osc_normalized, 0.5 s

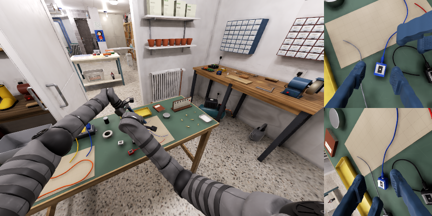R 621 -28 88, 62 -22 -75, -72 22 -66, 44. L 698 17 79, -6 -50 -86, -93 34 -14, 44. Camera 105 -22 594, 79 -20 -58, -25 -97 0

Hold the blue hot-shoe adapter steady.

[0.216, 0.030, -0.219, -0.019, -0.008, -0.005, 0.64, -0.008, -0.027, -0.301, -0.003, -0.015, -0.014, 0.29]
